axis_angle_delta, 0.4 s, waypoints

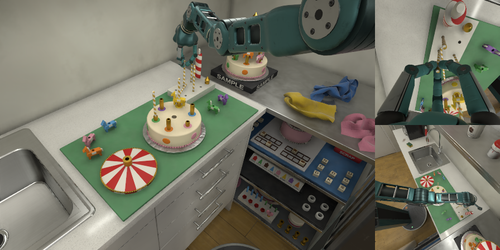R 672 -279 157, 6 -2 -100, -97 24 -6, 5, tips 0 -10 153, 10 6 153, -9 5 153. Base. Camera -6 408 654, 51 -55 -66, -71 -70 2

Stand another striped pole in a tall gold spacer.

position: 0.0 0.0 0.5; gripper: 0.0; thumb: 0.0 1.6 -1.0; index: -2.0 -1.2 -1.4; middle: 2.0 -1.2 -1.5
base: 0.0 0.0 0.0
